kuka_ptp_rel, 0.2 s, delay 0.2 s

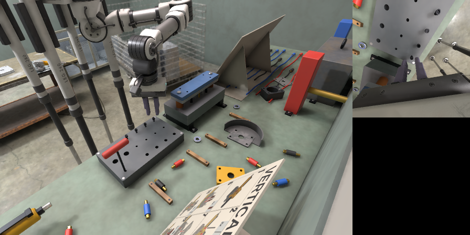R joints -39 95 92 125 87 86 -21, 604 -156 932, 1 0 -100, -90 -43 -1, 21. Torso joints 669. Base. Camera 966 -596 1343, -41 67 -62, 87 48 -5

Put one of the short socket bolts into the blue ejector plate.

PTP_REL {A1 0.13, A2 -0.63, A3 1.39, A4 0.14, A5 1.34, A6 -0.77, A7 -0.30}
